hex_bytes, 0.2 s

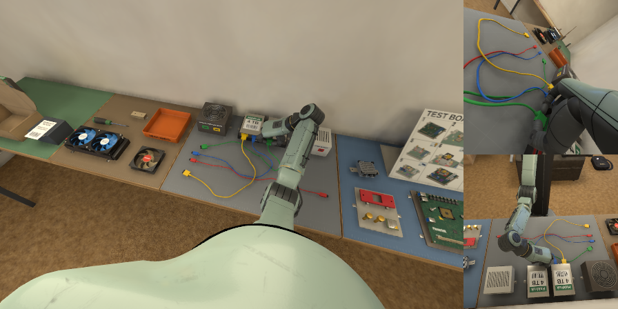R 177 704 593, 4 97 24, -98 -1 22, 8, tips 27 36 129, 25 73 131, 8 54 75, -13 52 68. Base. Head 23 54. Camera 743, 0 80 59, 100 0 0

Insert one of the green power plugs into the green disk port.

8037F480A8387976E3FFF800800800800800800800800800800800800800800800800800
